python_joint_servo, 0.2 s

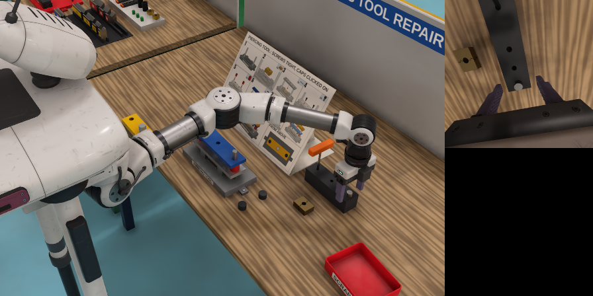R joints -12 95 97 63 82 85 39, 852 -221 64, 0 -1 -100, 100 0 0, 70. Torso joints 661. Base. Camera -26 -871 1140, 42 62 -66, 82 -57 -1
arm.servo_j([-0.205, 1.660, 1.697, 1.108, 1.433, 1.491, 0.675])
arm.gripper.move(0.070)
torso.move(0.661)
base.move(0.000, 0.000, 0.000)

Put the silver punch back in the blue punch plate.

arm.servo_j([-0.203, 1.658, 1.698, 1.105, 1.434, 1.489, 0.677])
